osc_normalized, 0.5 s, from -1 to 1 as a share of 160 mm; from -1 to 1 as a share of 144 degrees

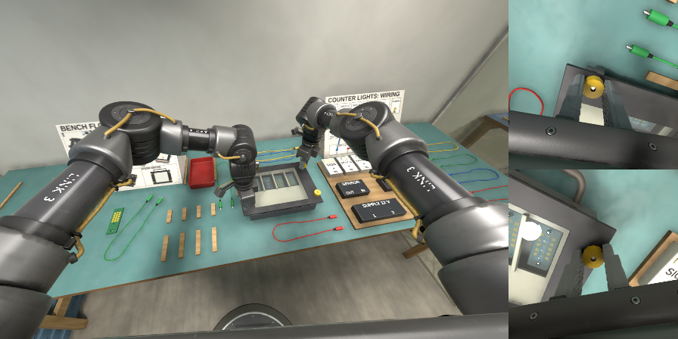R 692 -253 942, 0 0 -100, 74 -67 0, 25. L 501 12 941, 0 0 -100, 97 25 0, 23. Base. Camera 130 -4 1536, 67 -3 -74, -5 -100 0

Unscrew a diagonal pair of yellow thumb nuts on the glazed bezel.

[0.002, -0.002, 0.001, 0.000, 0.000, 0.317, 0.27, -0.001, 0.000, 0.002, 0.001, 0.000, 0.316, 0.29, 0.000, 0.000, 0.000]
